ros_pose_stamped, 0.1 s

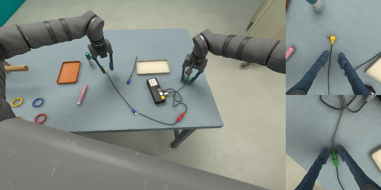R 604 -107 15, 0 0 -100, 16 99 0, 28. L 534 340 61, 0 -2 -100, 68 -73 1, 28. Camera 86 17 612, 51 13 -85, 25 -97 0
right_pose: {position: {x: 0.6035, y: -0.1067, z: 0.0151}, orientation: {x: -0.079, y: -0.997, z: 0.001, w: 0.002}}
right_gripper: {position: 0.0282}
left_pose: {position: {x: 0.5342, y: 0.3402, z: 0.0609}, orientation: {x: 0.931, y: 0.366, z: -0.005, w: 0.008}}
left_gripper: {position: 0.0280}

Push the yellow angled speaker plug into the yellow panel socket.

right_pose: {position: {x: 0.6034, y: -0.1060, z: 0.0142}, orientation: {x: -0.079, y: -0.997, z: 0.000, w: 0.002}}
right_gripper: {position: 0.0292}
left_pose: {position: {x: 0.5333, y: 0.3485, z: 0.0567}, orientation: {x: 0.928, y: 0.372, z: -0.001, w: 0.003}}
